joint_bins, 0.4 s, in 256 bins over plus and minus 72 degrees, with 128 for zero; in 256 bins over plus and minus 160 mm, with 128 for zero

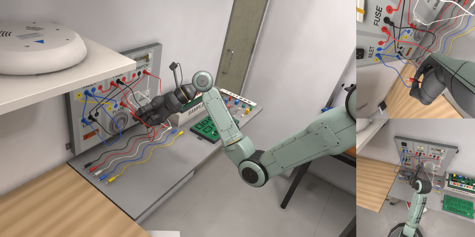R joints -33 23 110 43 -96 100, 458 483 262, -42 90 -13, 51 12 -85, 0, tips 22 42 129, 25 66 131, 8 54 76, -13 52 68. Torso joints 732. Base. Camera -302 610 790, 78 -29 -55, -26 -96 13

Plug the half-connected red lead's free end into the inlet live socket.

126 142 113 127 125 183 0 128 128 128 128 128 128 128 128 128 128 128 128 128 128 128 128
